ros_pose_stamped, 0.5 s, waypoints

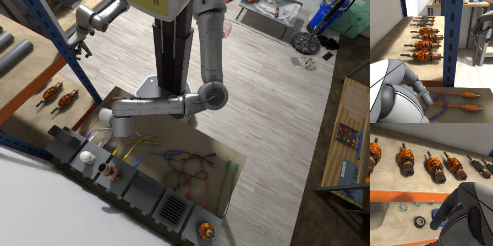R 327 -329 847, 12 17 -98, 82 -57 0, 13, tips 16 30 122, 18 72 124, 7 47 80, -11 44 71. L 521 63 906, -49 -18 -85, -34 94 0, 13, tips 16 -31 122, 18 -72 123, 7 -47 80, -11 -44 71. Base. Camera 739 484 1720, -38 -13 -92, -49 87 8
right_pose: {position: {x: 0.3271, y: -0.3289, z: 0.8470}, orientation: {x: -0.881, y: -0.462, z: -0.092, w: 0.046}}
right_gripper: {position: 0.0135}
right_thumb: {thumb_x: 0.0163, thumb_y: 0.0299, thumb_z: 0.1218}
right_index: {index_x: 0.0181, index_y: 0.0718, index_z: 0.1239}
right_middle: {middle_x: 0.0067, middle_y: 0.0472, middle_z: 0.0801}
right_ring: {ring_x: -0.0107, ring_y: 0.0439, ring_z: 0.0711}
left_pose: {position: {x: 0.5209, y: 0.0627, z: 0.9064}, orientation: {x: 0.168, y: -0.947, z: 0.046, w: 0.269}}
left_gripper: {position: 0.0126}
left_thumb: {thumb_x: 0.0164, thumb_y: -0.0306, thumb_z: 0.1221}
left_index: {index_x: 0.0181, index_y: -0.0718, index_z: 0.1232}
left_middle: {middle_x: 0.0071, middle_y: -0.0470, middle_z: 0.0802}
left_ring: {ring_x: -0.0109, ring_y: -0.0436, ring_z: 0.0711}
base: {forward: 0.0000, left: 0.0000, turn_left: 0.000}

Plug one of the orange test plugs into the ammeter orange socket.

right_pose: {position: {x: 0.3272, y: -0.3301, z: 0.8464}, orientation: {x: -0.881, y: -0.462, z: -0.093, w: 0.047}}
right_gripper: {position: 0.0137}
right_thumb: {thumb_x: 0.0165, thumb_y: 0.0293, thumb_z: 0.1218}
right_index: {index_x: 0.0181, index_y: 0.0716, index_z: 0.1239}
right_middle: {middle_x: 0.0069, middle_y: 0.0474, middle_z: 0.0794}
right_ring: {ring_x: -0.0107, ring_y: 0.0440, ring_z: 0.0703}
left_pose: {position: {x: 0.4985, y: -0.0257, z: 0.8615}, orientation: {x: -0.043, y: -0.960, z: -0.013, w: 0.277}}
left_thumb: {thumb_x: 0.0161, thumb_y: -0.0307, thumb_z: 0.1221}
left_index: {index_x: 0.0181, index_y: -0.0716, index_z: 0.1232}
left_middle: {middle_x: 0.0071, middle_y: -0.0470, middle_z: 0.0803}
base: {forward: 0.0001, left: 0.0000, turn_left: 0.000}
